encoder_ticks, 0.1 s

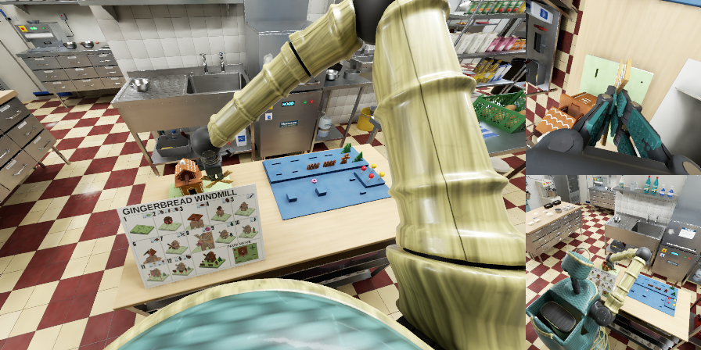R joints 126 8 48 113 91 45 -1, 680 103 1028, 34 5 -94, -92 -16 -35, 4. Torso joints 715. Base. Head -8 45. Camera 131 -11 1565, 70 -10 -71, -14 -99 0
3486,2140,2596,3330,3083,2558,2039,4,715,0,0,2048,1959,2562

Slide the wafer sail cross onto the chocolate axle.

3446,2113,2654,3264,3221,2618,1936,0,714,0,0,2048,1958,2562
